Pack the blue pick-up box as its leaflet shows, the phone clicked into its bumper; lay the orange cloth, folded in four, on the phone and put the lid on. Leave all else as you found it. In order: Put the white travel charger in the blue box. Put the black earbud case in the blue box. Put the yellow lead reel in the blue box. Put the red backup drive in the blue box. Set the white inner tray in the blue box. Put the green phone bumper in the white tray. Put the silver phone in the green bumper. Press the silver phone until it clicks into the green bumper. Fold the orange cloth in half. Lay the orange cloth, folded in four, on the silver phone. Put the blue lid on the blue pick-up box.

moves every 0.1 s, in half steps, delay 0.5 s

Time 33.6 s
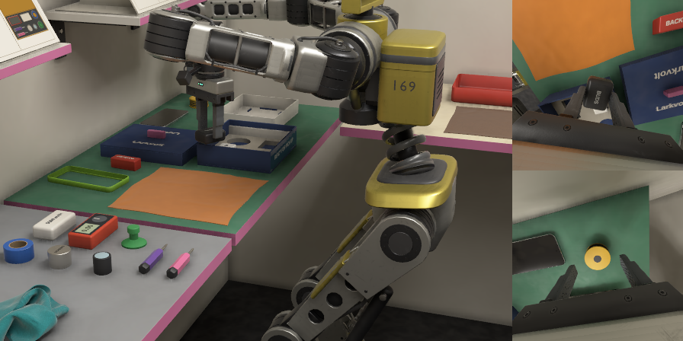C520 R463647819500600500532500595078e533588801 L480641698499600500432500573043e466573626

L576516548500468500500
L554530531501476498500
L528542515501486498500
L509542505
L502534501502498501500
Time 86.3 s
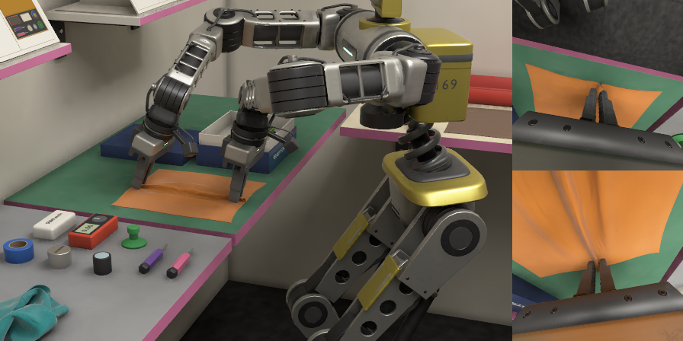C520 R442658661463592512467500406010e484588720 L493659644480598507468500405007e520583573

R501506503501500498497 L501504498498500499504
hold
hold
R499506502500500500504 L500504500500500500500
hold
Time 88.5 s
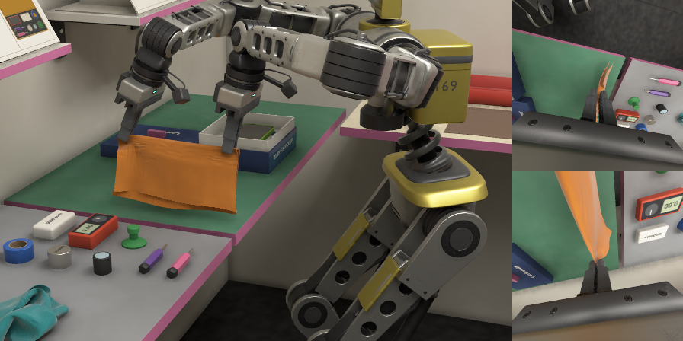C520 R440626642462592510468497405002e493576700 L491626626479598504468497405006e540572560

R520568563488500505500 L521566562488500505500
R521564562486500504500 L521564562488500505500e432514600
R519560561486500504500 L520560559486500504500
R517558557486500504500 L520556556486500504500
R515548544489500503500e510524558 L515544544489500503500
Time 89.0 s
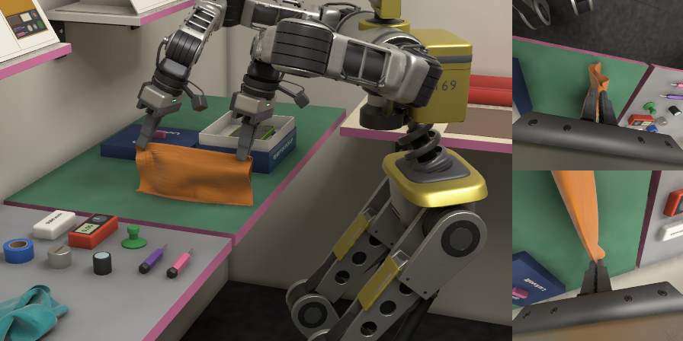C520 R446636659459591500469486406002e485575729 L497636642476597493468486406006e521568576

R512532532492500502500e509512541 L510530533494500503500
R507516517 L507518517
hold
R499504502500500500500 L500500500500500500500
hold
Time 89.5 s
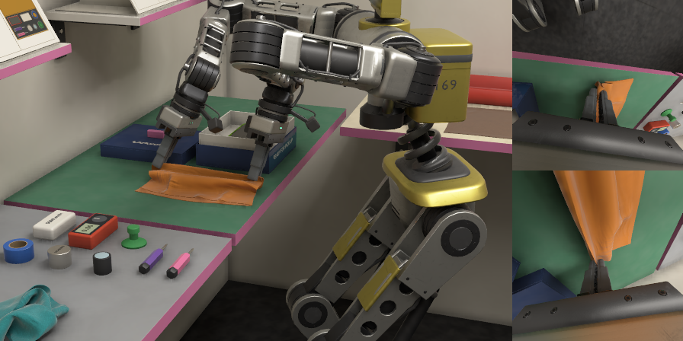C520 R452654677455588488469472409002e485583750 L503654660472594480469472409006e504573603

hold
L500500500
R500502500
R500502500501500498518 L500500500500500500514
R500500500 L500496500
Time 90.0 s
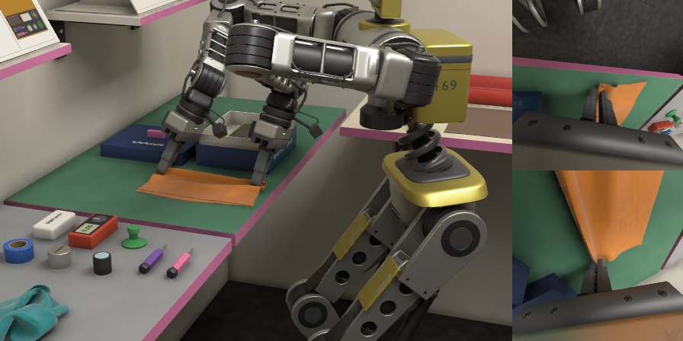C520 R453657680454587485470469410002e487585756 L504657663471593478470469410006e502576612

R500496500 L500494500
hold
R500492500 L500494500
R498474499500502500500 L500476500
R500456500501506498500 L498456499500494500500
R510458507502520492500 L486452492503478499500
R517468514501536485500 L473462487508462498500
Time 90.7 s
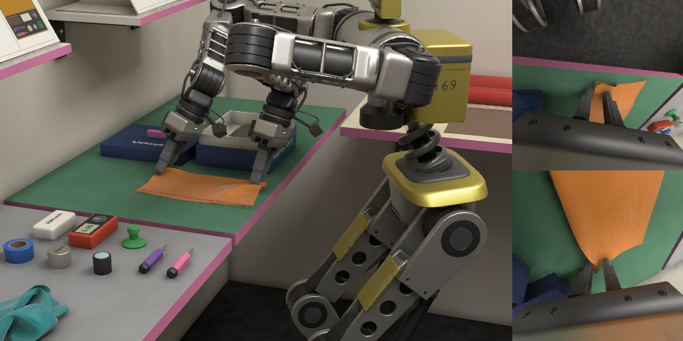C520 R453657680454588485470469410020e487585756 L504657663471593478470469410020e502576611

R524478518500546479500 L462476477512452500500
R532484517499548477515 L459488466513448500515
R539492517500548475500e499490490 L460500460516448500500
R541496513497548476500e499494490 L465506456518448501500
R541504504496548477500e497502489 L469510453518448501500
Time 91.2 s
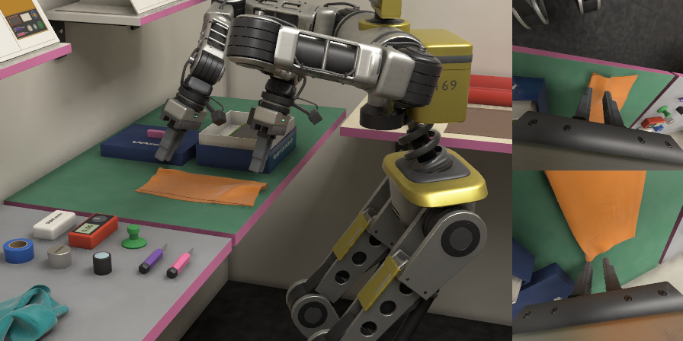C520 R454649681455589489463470412020e487581756 L503649662472593477476470408020e503572609

R541508492495548477500 L471514452518450501500
R536510481494548478500 L469514452518450501500e528514445
R532510474493548480500 L469510453516450500500e528508454
R530508471492548482500 L463502459517448498500
R527504467492550486500 L456496467517448498500
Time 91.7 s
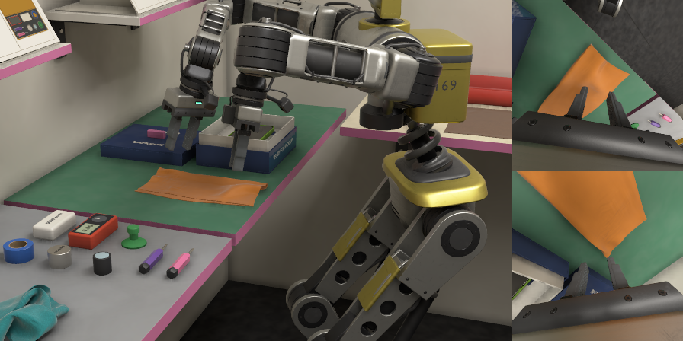C520 R462645685474596504424482437035e487579753 L493646653483597480521484404035e507573595

R524498465490552490500 L450488484515448497500
R525496466489552494500 L448482499512450495500
R525498470490548497500e499496490 L452486513510452494500
R525500475490542501500 L459496516507456495500
R516502484492532502500 L474508513505468496500
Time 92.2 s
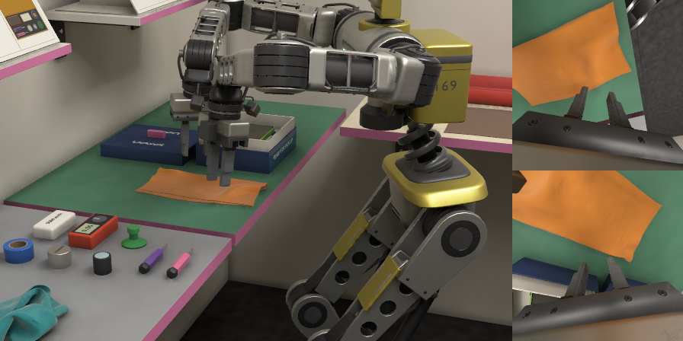C520 R472648680495600504403496478035e485582748 L484649641491599490564498423035e514577581

R507506495495520502500 L489514508502480496500
R501506498 L497510501501490498500
L500504500
R500500500500500500500
hold
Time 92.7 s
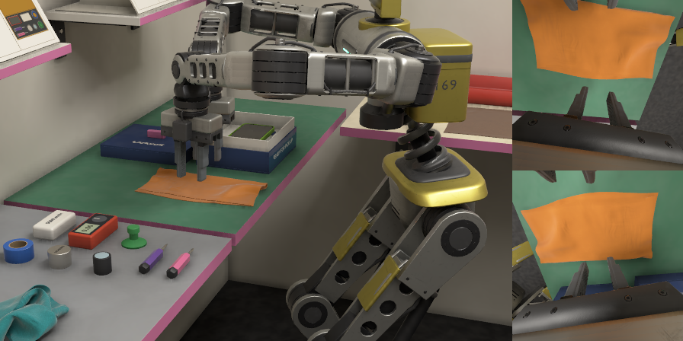C520 R479647671499600496403500523035e484583745 L471646641498600499591501459035e513579583

hold
R500500500
hold
hold
R500522500 L503522504
R503542499499502502500 L504544505
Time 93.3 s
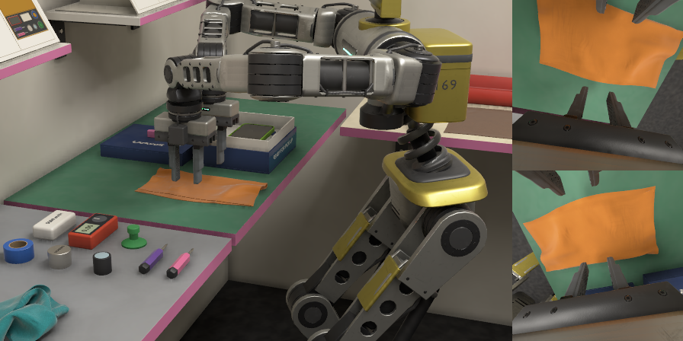C520 R480648671498600494405500532035e484583746 L470648642500600500595500468035e512580584

R503548499 L505548507
R501538498 L502538505
R501530498 L501530503
R500520500 L500522500
R501514503 L500512500
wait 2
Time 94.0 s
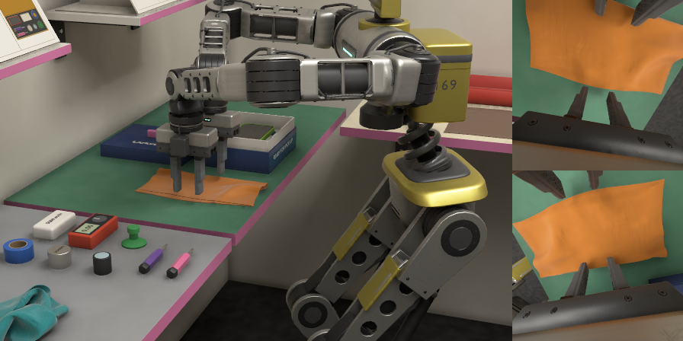C520 R480654671498600493405500532035e484587745 L470654642500600500595500468035e511584585

R499506502501500498493 L500506500500502500493
hold
R499506502500500500493
L500506500500500500493
R502506501500500500493
L500506500500500500493
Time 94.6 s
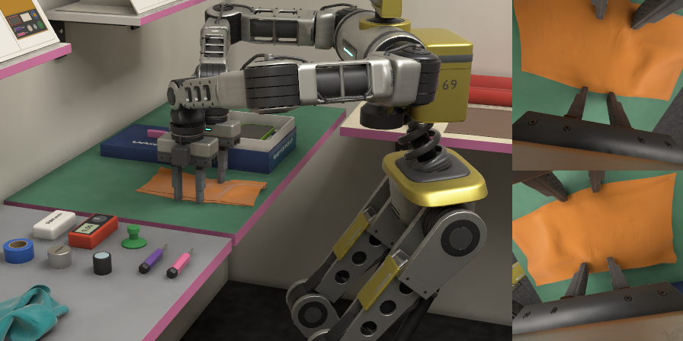C520 R480659670497600493405500532035e484589745 L470659643500600500595500468035e510586586

R499506502501500498494
L500506500500500500494
R500506500500500500497
R502506501500500500500 L501506498500500500497
R502508501501500498497
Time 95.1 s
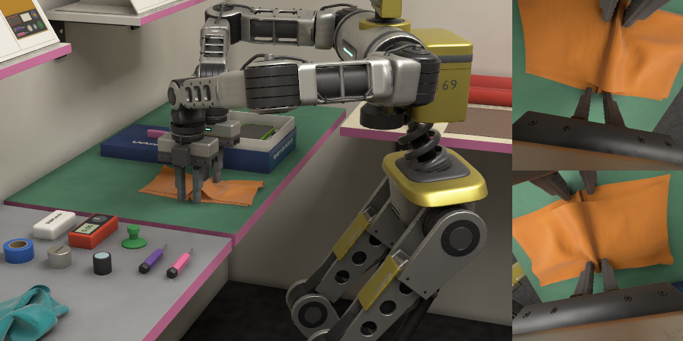C520 R480659670497600493405500533016e484589745 L471659643500600500595500467022e510586585

L500506500498500499497
hold
hold
hold
R502508501500500500504
